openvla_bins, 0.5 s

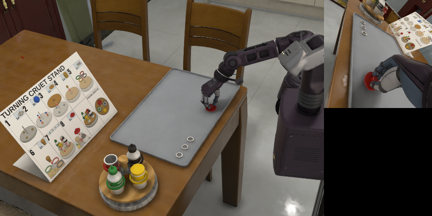R 199 -14 1664, 8 76 65, -93 29 -23, 11, tips 13 26 105, 20 50 105, 5 49 106, -9 34 55, -18 33 50. Base. Camera 1901, -9 -76 -65

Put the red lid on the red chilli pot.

128 127 127 128 128 128 0 129 135 126 127 127 127 128 126 127 128 128 126 128 128 126 128 128 128
